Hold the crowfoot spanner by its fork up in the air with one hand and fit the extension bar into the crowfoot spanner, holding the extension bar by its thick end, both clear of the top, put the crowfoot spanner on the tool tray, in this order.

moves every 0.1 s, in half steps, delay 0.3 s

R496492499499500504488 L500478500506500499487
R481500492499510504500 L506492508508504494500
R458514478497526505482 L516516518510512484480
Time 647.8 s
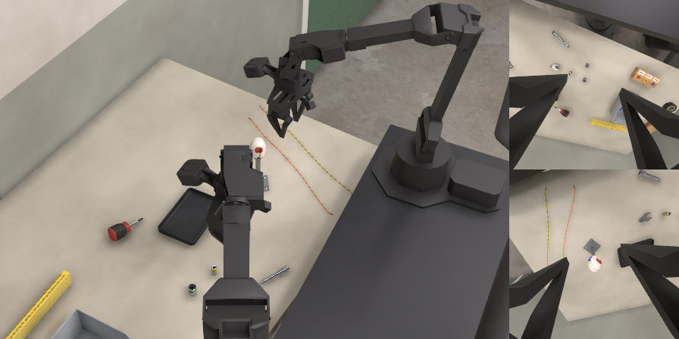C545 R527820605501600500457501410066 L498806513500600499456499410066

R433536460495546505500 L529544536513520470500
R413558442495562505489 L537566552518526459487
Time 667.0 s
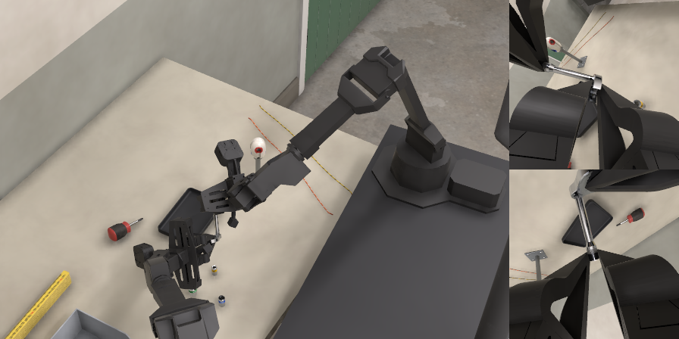C545 R483837567455570555415485449011 L484851551551540576516583446007

R500478490493498503500 L492420519516498502500
R499472494 L492424519514498501500
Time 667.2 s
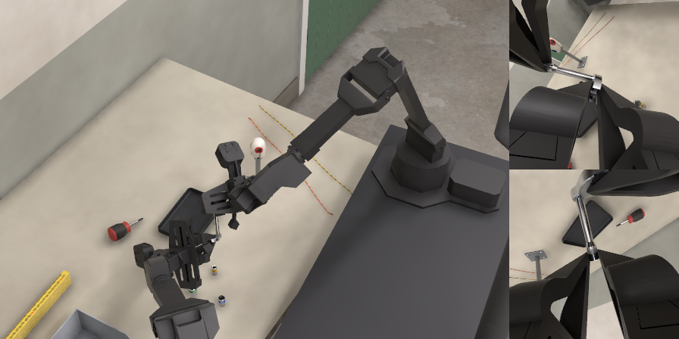C545 R483838566454570555415485449011 L484851551551540576516583446007

L492426519
R497470493493498504500
hold
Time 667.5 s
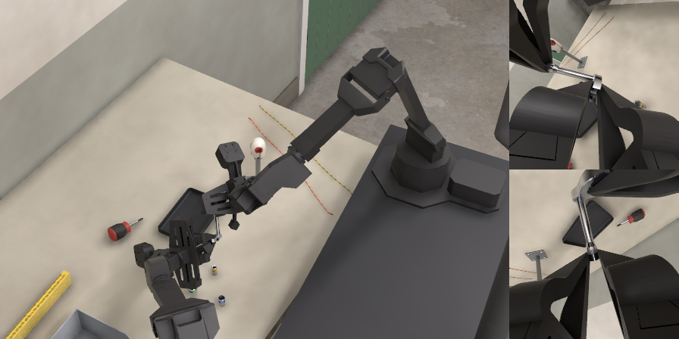C545 R484838566455570555415485449011 L484851551551540576516583446007

R497470493 L490432516
R496470499492500506500 L495452511510500500500
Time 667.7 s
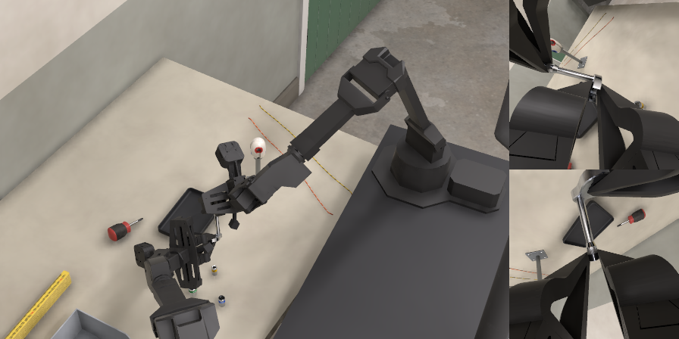C545 R484838566455570555415486449011 L484851551551540576516583446007

R495468505494502509500 L499472506506500501500
R494468507 L499478504
L499476504
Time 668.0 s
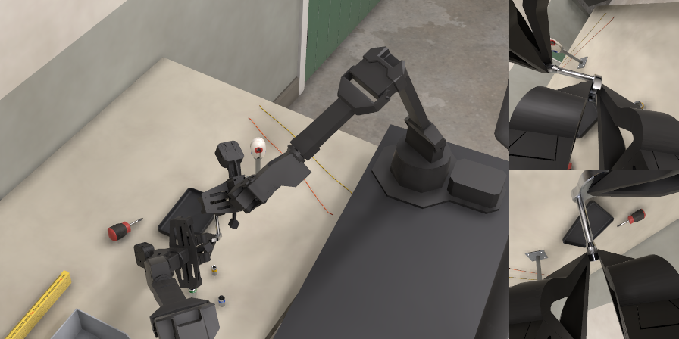C545 R483838566455571555415485449011 L484851551551540576516583446007

R495470503 L499470506
R498474501495500505500 L496462507
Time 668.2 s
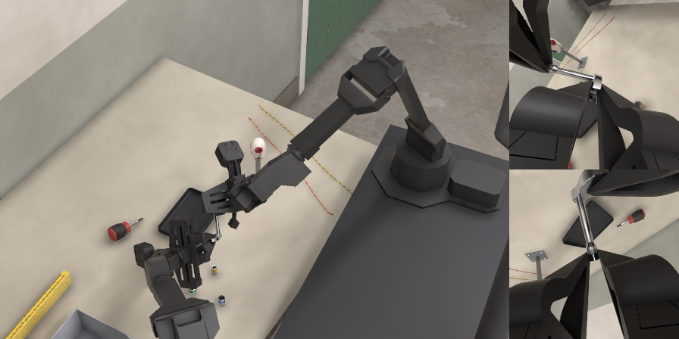C545 R483838567455571554415485449011 L484850551551540576516583446007

L496460509508500500500
hold
L496458509
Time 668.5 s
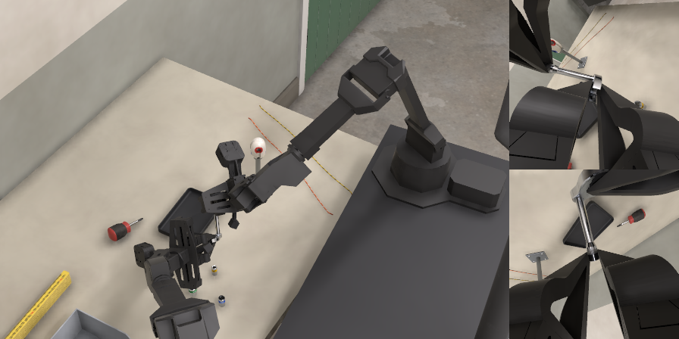C545 R483838567455571554415484449011 L484851551551540576516583446007

hold
L496458509508498502520
hold
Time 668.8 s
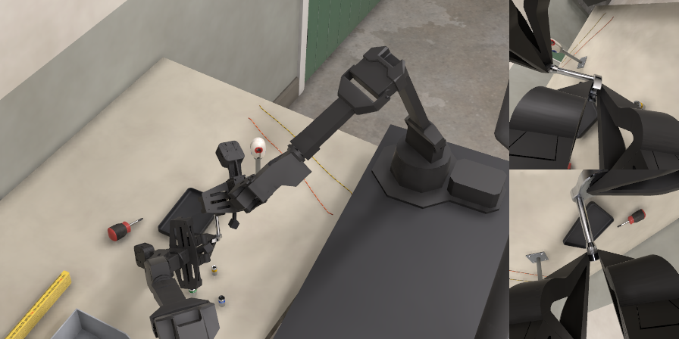C545 R483838567455571554415484449011 L484851551551540576516583446007

hold
L496458509508500502500
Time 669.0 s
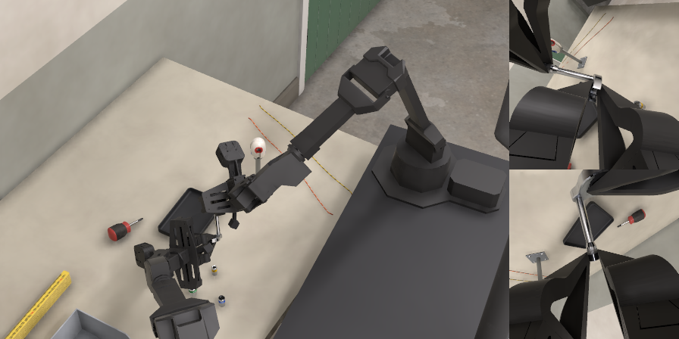C545 R483838567455571554415484449011 L484851551551540576516583446007

L496456507
L488440497510500502500
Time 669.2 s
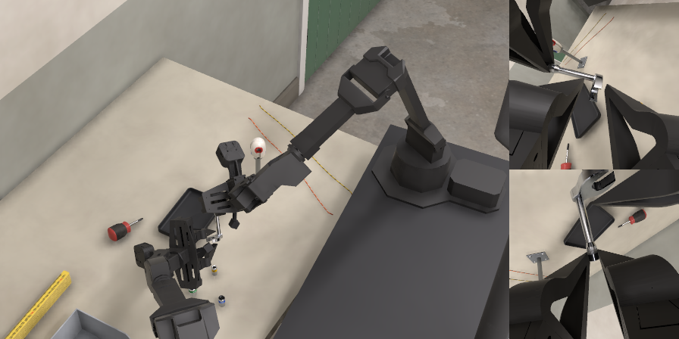C545 R484839567455571554415485450011 L484851551551540576516583446027

R494468501 L479424485512500503500
L464414463
R493470503499500506500 L453402446
R485478513507502506500 L448410432
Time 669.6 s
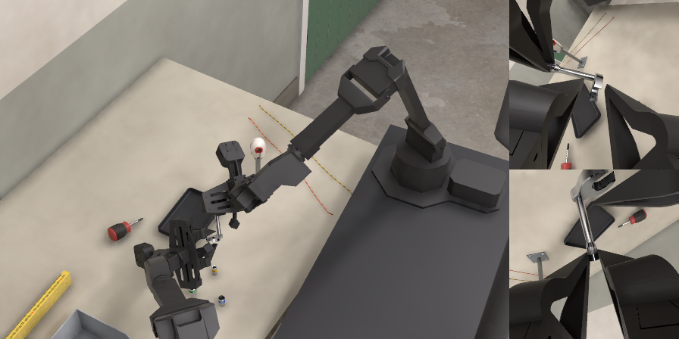C545 R484839567455571554415485450011 L484851551551540576516583446027

R475488527517504506500 L450426426
R462496547531508507500 L456438434512498503500
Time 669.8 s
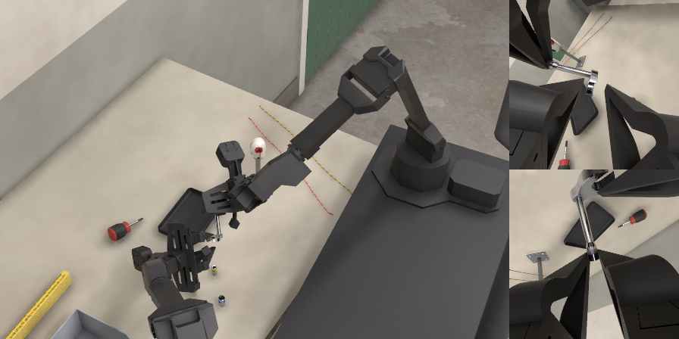C545 R484839567455571554415485450011 L483850548551540576516582446027

R454504565543510508500 L466444445
R443506585557512509500 L477444466
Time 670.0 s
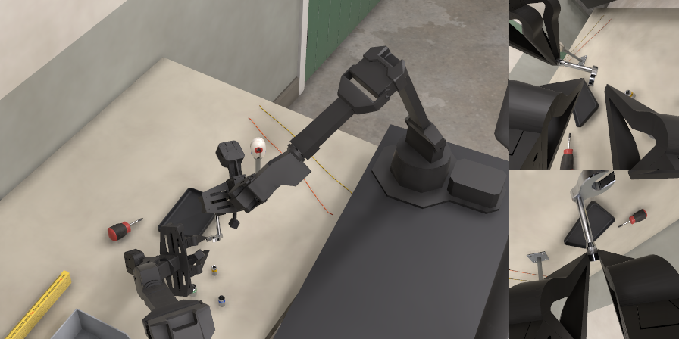C545 R484839567455571554415485450011 L479847543551540576516583446027

R434508597567514512500 L485444484
R436516598571514515500
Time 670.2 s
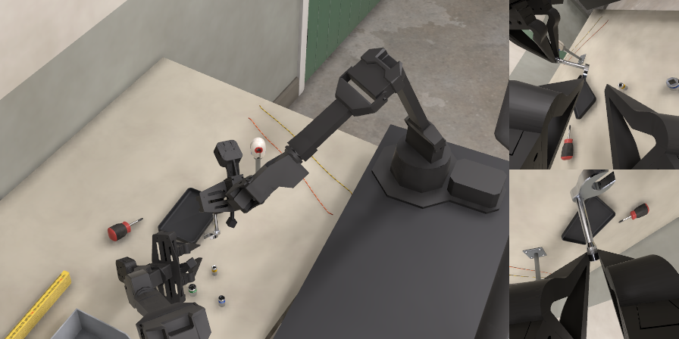C545 R481839571455565561414488450011 L475847536551539577516583447027

R442524587566512516500
R461532563548508513500 L495446505511500505500
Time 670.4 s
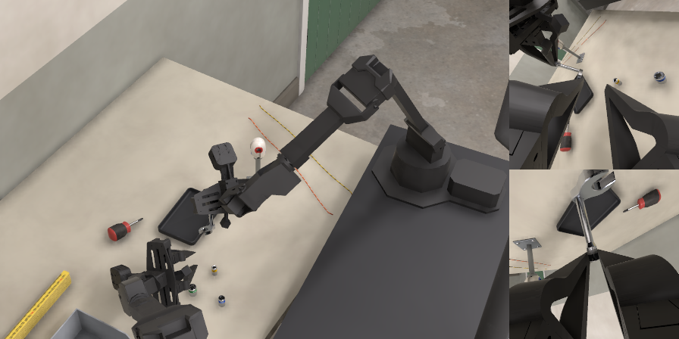C545 R477840577456555571413495451011 L474846533551539577516583447027

R475532537531504509500
R486520517
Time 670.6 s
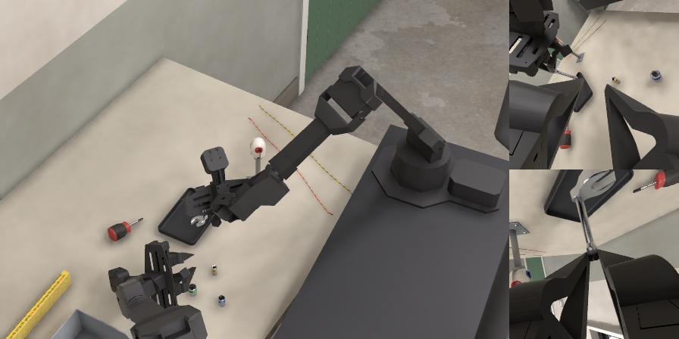C545 R473842583457543580412500453011 L474846532551539577517583447027

R490504506
hold
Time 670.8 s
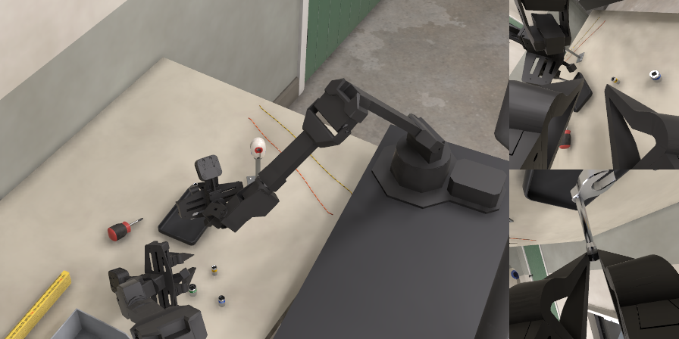C545 R470846589459528586410505456011 L474846532551539577517583447027

hold
hold
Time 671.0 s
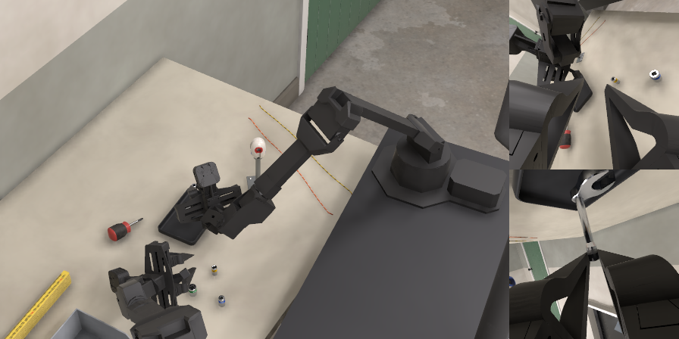C545 R469849591459523588410507456011 L474846532551539577516583447027

R492496500
R490508498499498504500
